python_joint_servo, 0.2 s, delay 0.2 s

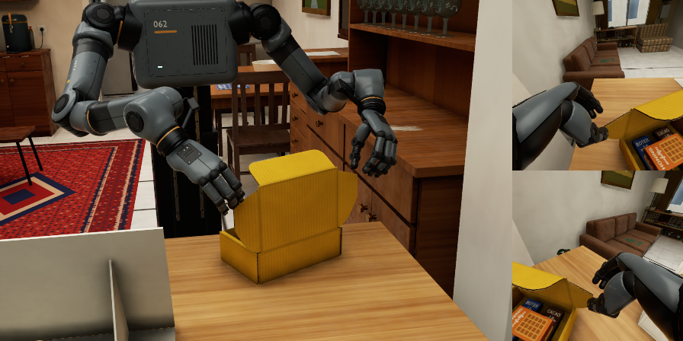R joints 41 23 -32 82 53 -58 29, 673 -8 210, -15 48 -87, 95 31 1, 27, tips 16 24 124, 25 68 124, 6 69 124, -15 70 121. L joints -2 39 0 116 41 -62 44, 565 321 207, 16 -47 -87, -95 -31 -1, 28, tips 17 -25 123, 26 -69 125, 6 -69 125, -15 -70 121. Torso joints 763. Base. Camera 1692 -204 589, -93 23 -30, 25 97 -3
right.servo_j([0.712, 0.405, -0.559, 1.436, 0.918, -1.015, 0.498])
right.gripper.move(0.027)
right.move_thumb(0.016, 0.024, 0.124)
right.move_index(0.025, 0.068, 0.124)
right.move_middle(0.006, 0.069, 0.124)
right.move_ring(-0.015, 0.070, 0.121)
left.servo_j([-0.034, 0.681, 0.007, 2.023, 0.713, -1.080, 0.772])
left.gripper.move(0.028)
left.move_thumb(0.017, -0.025, 0.123)
left.move_index(0.026, -0.069, 0.125)
left.move_middle(0.006, -0.069, 0.125)
left.move_ring(-0.015, -0.070, 0.121)
torso.move(0.763)
base.move(0.000, 0.000, 0.000)

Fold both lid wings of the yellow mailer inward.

right.servo_j([0.705, 0.388, -0.570, 1.408, 0.923, -0.975, 0.459])
right.gripper.move(0.021)
right.move_thumb(0.016, 0.031, 0.123)
right.move_index(0.025, 0.064, 0.124)
right.move_middle(0.006, 0.064, 0.124)
right.move_ring(-0.015, 0.065, 0.121)
left.servo_j([-0.052, 0.651, -0.021, 2.026, 0.650, -1.044, 0.784])
left.gripper.move(0.022)
left.move_thumb(0.017, -0.029, 0.123)
left.move_index(0.026, -0.065, 0.125)
left.move_middle(0.006, -0.064, 0.125)
left.move_ring(-0.015, -0.065, 0.121)
